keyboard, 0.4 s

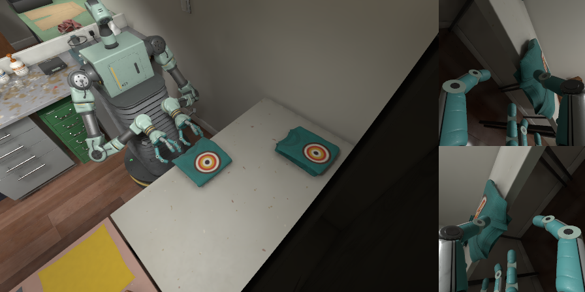R -289 917 682, 68 34 -65, -23 94 25, 83, tips 0 -50 147, 43 25 147, -43 25 147. L -179 915 785, 61 35 -71, 24 -94 -25, 83, tips 0 50 147, 43 -25 147, -43 -24 147. Base. Camera 901, -4 78 62, 100 6 0

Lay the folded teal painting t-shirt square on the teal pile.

R> d19 f1 s19 L> d19 f2 s20
